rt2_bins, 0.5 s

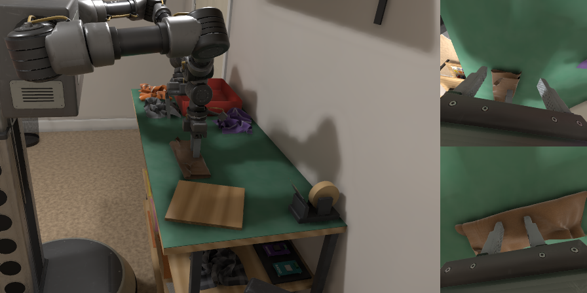R 481 -35 29, 0 0 -100, -2 -100 0, 40. L 472 143 86, -1 -38 -93, 100 -3 0, 96. Base. Camera 212 -1134 608, 28 85 -44, 96 -27 8

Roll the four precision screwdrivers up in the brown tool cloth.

0 137 128 127 128 128 128 163 128 128 128 128 128 128 32 128 128 128
